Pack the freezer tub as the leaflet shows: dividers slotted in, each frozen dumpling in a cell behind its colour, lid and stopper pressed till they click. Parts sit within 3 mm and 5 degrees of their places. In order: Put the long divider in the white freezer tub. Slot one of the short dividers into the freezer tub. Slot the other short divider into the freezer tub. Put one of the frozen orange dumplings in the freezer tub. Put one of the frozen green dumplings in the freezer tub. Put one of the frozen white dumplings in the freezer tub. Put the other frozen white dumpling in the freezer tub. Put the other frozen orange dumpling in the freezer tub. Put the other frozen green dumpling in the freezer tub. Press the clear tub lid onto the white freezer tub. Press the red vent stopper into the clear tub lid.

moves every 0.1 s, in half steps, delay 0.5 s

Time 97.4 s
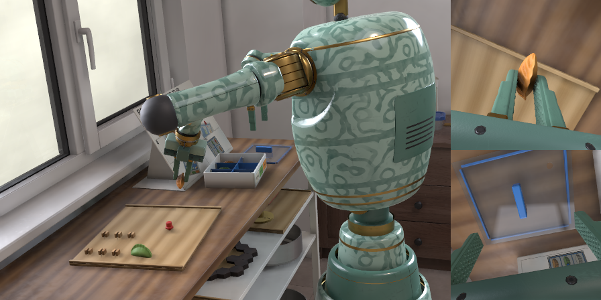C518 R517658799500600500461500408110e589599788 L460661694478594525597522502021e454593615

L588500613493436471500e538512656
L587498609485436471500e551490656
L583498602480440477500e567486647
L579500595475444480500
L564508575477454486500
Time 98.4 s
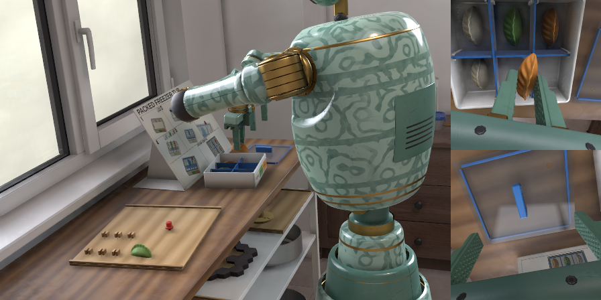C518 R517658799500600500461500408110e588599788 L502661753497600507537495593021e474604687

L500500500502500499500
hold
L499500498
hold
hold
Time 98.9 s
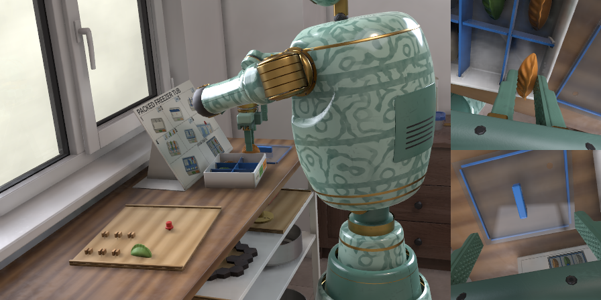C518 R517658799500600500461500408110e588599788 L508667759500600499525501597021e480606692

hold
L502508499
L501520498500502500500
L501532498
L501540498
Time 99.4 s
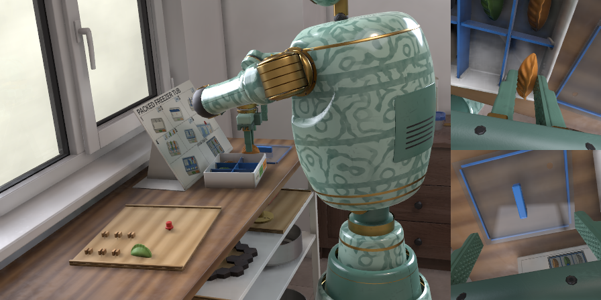C518 R517658799500600500461500408110e588599788 L507667759500600500525500597021e480606692

L502544499e509512502
L500540500
L500532500
L501524498
L501514498
hold
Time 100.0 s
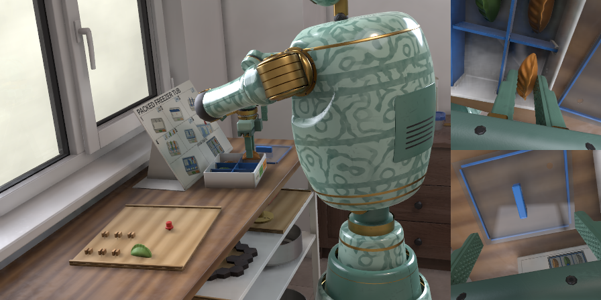C518 R517658799500600500461500408110e588599788 L508675759500600500525500597021e482610692

hold
L500500500500500500505
hold
hold
hold
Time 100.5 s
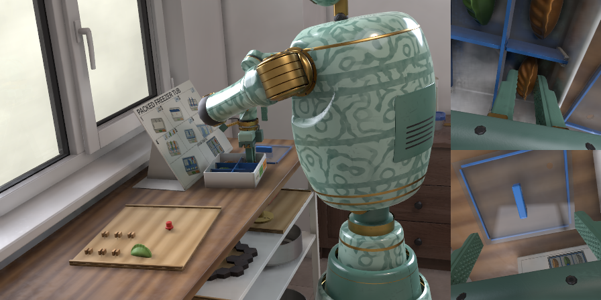C518 R517658799500600500461500408110e588599788 L508681759500600500525500597021e484613692

L502496499
L502486499
L500472500
L499446498
L498426492500498500500
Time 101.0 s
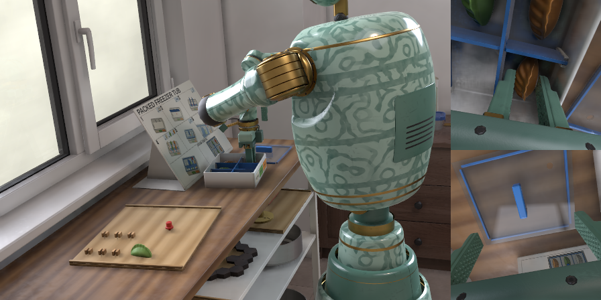C518 R517658799500600500461500408110e588599788 L508681759500600500525500597026e484613692

L483422478505492503500
L468434457509484503500
L447456428514474504500
L429478404518466505500
L422494392522460504500
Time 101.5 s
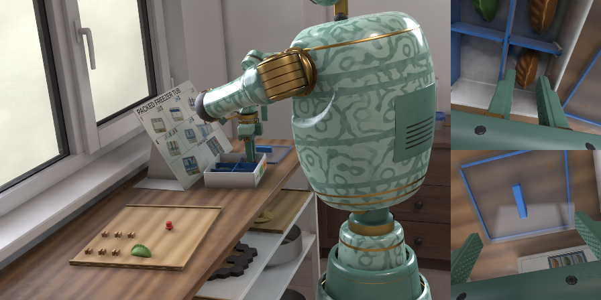C518 R517658799500600500461500408110e588599788 L507671759500600500525500597026e480607692

L418498387521458502500
L419498384521458500500
L416498381518456499500
L418500381518456499500
L421500382516458497500
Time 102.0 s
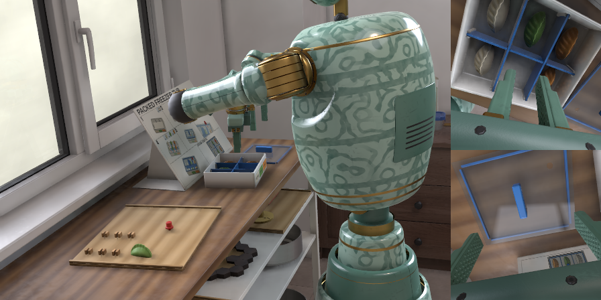C518 R517658799500600500461500408110e588599788 L493661739494599515501485599026e461605668

L420498380511456497500
L420498380509456495500
L422498379507456494500
L424498379507456494500
L424498379505454494500
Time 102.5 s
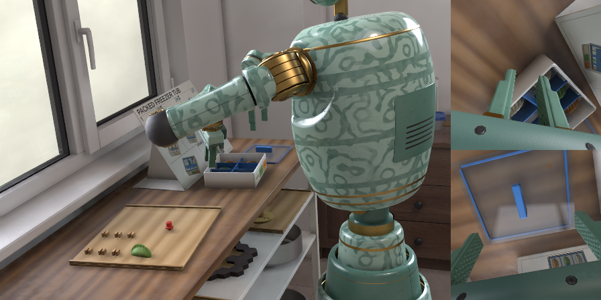C518 R517658799500600500461500408110e588599788 L472661709487595529464468588026e455606625

L425498376504450493500
L426498374504442493500
L433496374504434493500e548430446
L449496386506424492500
L464496400506418492500
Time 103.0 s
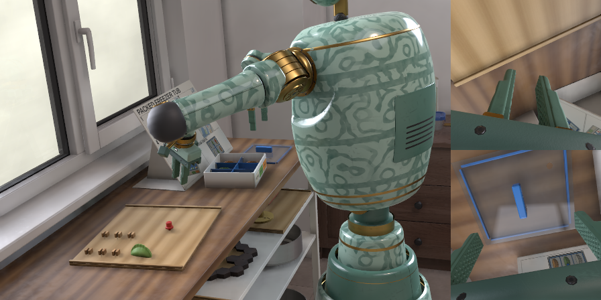C518 R517658799500600500461500408110e589599788 L451660677480594528430466563026e464589592

L485500436505436494500
L498500467503458497500
L503500482503468497500
L504498484503470495500
L505498482501472496500e507506494
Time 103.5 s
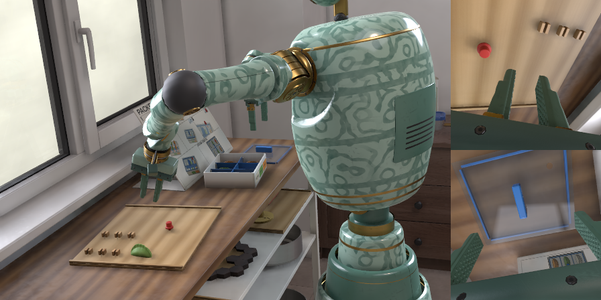C518 R517658799500600500461500408110e589599788 L436660646472594518405471507026e476572579

L505498482501472498500e516526483
L501498475504464493500e522544477
L499500463506454486500e529554472
L499500454506448484500e532558474
L498500451504442480500e529562479
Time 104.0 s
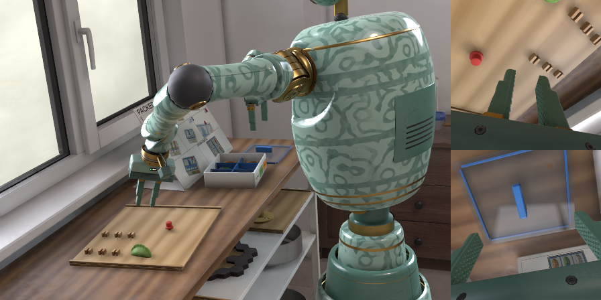C518 R517658799500600500461500408110e588599788 L436660640471595510407474474026e478571577

L494500437504434472500e523554487
Re501504502 L490506432505434467500e515544493
L488520441502444472500e507540502
L492532459499462482500e500538506
L497534478497482490500e498530507
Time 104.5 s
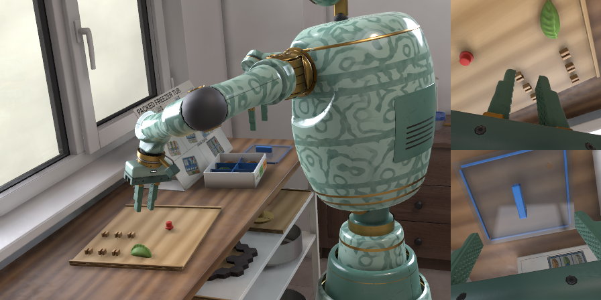C518 R517658799500600500461500408110e589599788 L436660630479598503424486436026e485584570

L498526492e499520504
L499512498500498500500
L500502500
hold
hold
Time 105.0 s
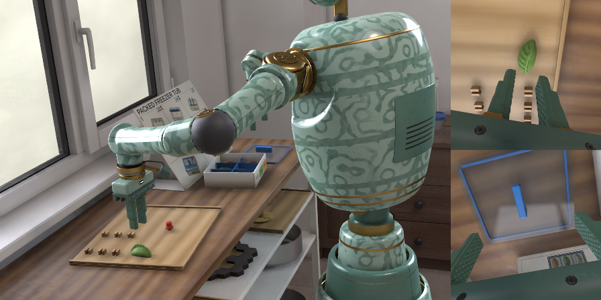C518 R517658799500600500461500408110e588599788 L434665617500600500456500410026e487595570

L501514502500502500516e501510502
L501530504e498522507
L499546502e500532508
L499552502e501536510
L501546502e503534510
L502534499
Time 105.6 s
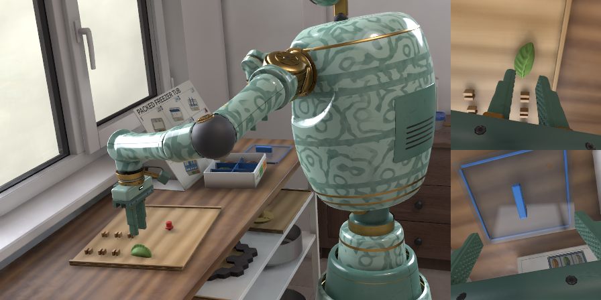C518 R517658799500600500461500408110e589599788 L433667617500600500456500410026e487597571

L501518498
hold
hold
hold
hold
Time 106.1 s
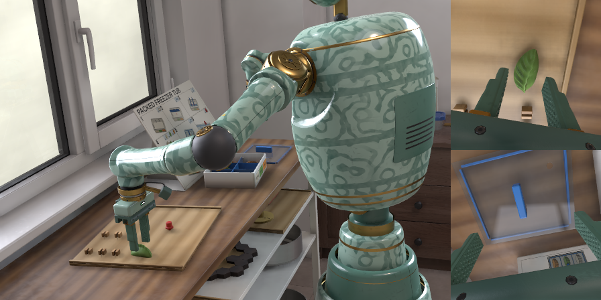C518 R517658799500600500461500408110e588599788 L433679617500600500456500410042e487604573

L502500499500500500477
hold
hold
hold
L500500500
L500490500
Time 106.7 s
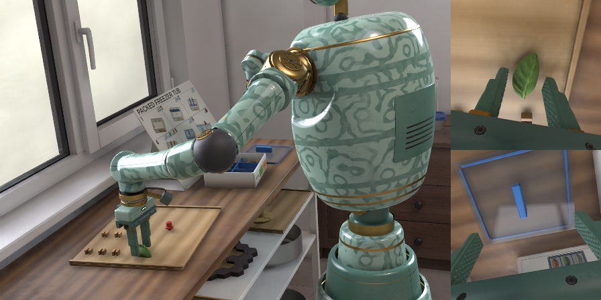C518 R517658799500600500461500408110e589599788 L433681617500600500456500410027e487605573

L501474502
L501446504499502502500
L500426508499506504500
L504424528501520510500e506486492
L508436554501536516500
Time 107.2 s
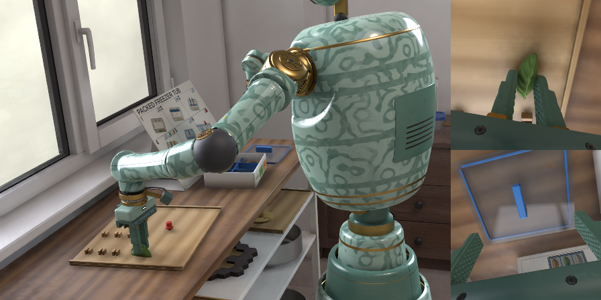C518 R517658799500600500461500408110e588599788 L433680617500600500456500410021e487604573

L511462584498556528500
L516484610494574535500
L526494628491584534500e438456536
L535494636490588528500e412428556
L545496641489590520500e402424584
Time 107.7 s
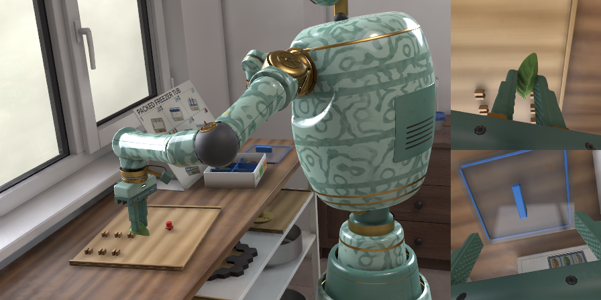C518 R517658799500600500461500408110e588599788 L434664623493600501444496417021e488600571

L555498640491590511500e409446600
L561496638492588509500e424466607
L568498634493586506500e439496608
L576498636493584504500
L581498630493582506500
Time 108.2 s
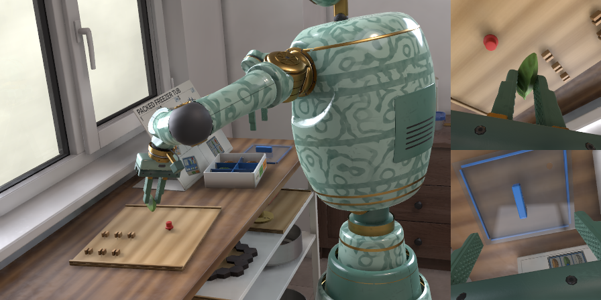C518 R517658799500600500461500408110e588599788 L441662656469595508407472477021e470587583

L582498626492580509500
L585498623492578509500e476488641
L590498619487576506500e490482653
L593496614483574505500e509482660
L596496611478574503500e526478661
